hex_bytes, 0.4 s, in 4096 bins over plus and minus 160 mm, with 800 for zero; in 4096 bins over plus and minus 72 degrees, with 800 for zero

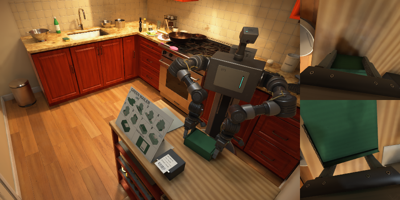R 280 889 856, -10 98 -15, -69 -17 -70, 80. L 430 889 708, -14 98 -10, -69 -17 -71, 80. Base. Camera 924, 2 58 81, 100 -3 0

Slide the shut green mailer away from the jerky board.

8C58CF82A7FA7FC82E4688A292782B80A7F283B470800800800
